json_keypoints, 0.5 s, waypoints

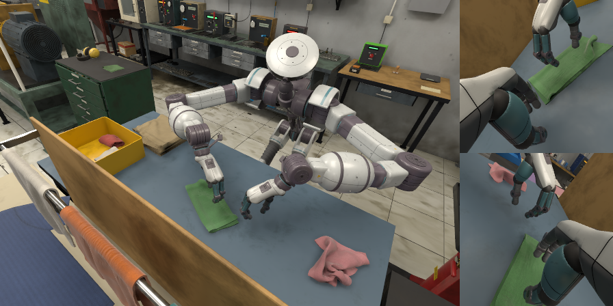R 764 15 74, 1 2 -100, 45 89 2, 63, tips 21 16 153, 30 100 155, 5 100 154. L 744 212 78, -1 0 -100, -78 62 1, 39, tips 21 -28 153, 30 -88 155, 6 -88 154. Base. Camera 1312 462 825, -65 -45 -61, -60 80 5
{"right": {"points": [762.8, 12.6, 193.9, 745.1, -22.1, 73.0, 782.7, 51.8, 74.7], "thumb": [20.8, 16.4, 153.0], "index": [29.8, 99.6, 154.6], "middle": [5.4, 99.9, 154.2]}, "left": {"points": [745.5, 212.5, 198.2, 721.1, 230.5, 78.4, 767.7, 193.7, 78.1], "thumb": [21.3, -28.4, 152.9], "index": [30.0, -88.0, 154.8], "middle": [6.2, -88.2, 154.3]}, "base": [0.0, 0.0, 0.000]}

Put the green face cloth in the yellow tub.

{"right": {"points": [764.8, 8.8, 146.0, 746.7, -25.5, 25.1, 784.5, 48.5, 27.0], "thumb": [21.0, 16.8, 153.0], "index": [29.8, 99.3, 154.6], "middle": [5.4, 99.6, 154.2]}, "left": {"points": [745.7, 212.6, 198.2, 720.9, 230.6, 78.4, 767.9, 193.6, 78.1], "thumb": [21.4, -28.0, 152.9], "index": [29.9, -87.4, 154.8], "middle": [6.2, -87.8, 154.2]}, "base": [0.0, -0.1, 0.000]}
